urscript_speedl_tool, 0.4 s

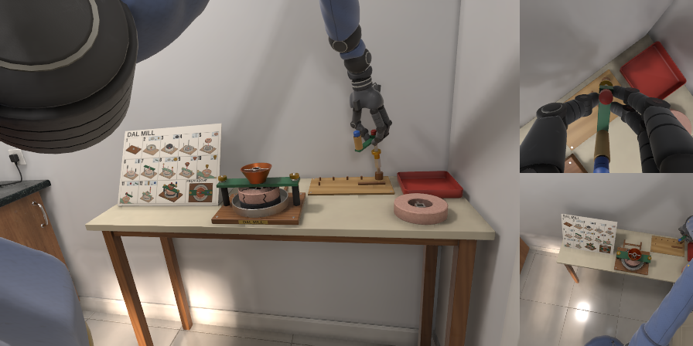R 353 255 1013, 23 96 17, 58 0 -81, 16, tips 0 -21 176, 15 17 179, -15 16 178. Base. Camera 428, -4 32 95, 99 12 0

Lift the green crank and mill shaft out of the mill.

speedl(in_tool([0.008, 0.000, 0.008, 0.00, -0.06, 0.00]), a=5)
rq_move(253)
set_thumb([0.000, 0.000, 0.000])
set_index([0.000, 0.000, 0.000])
set_middle([0.000, 0.000, 0.000])
set_base([0.000, 0.000, 0.000])
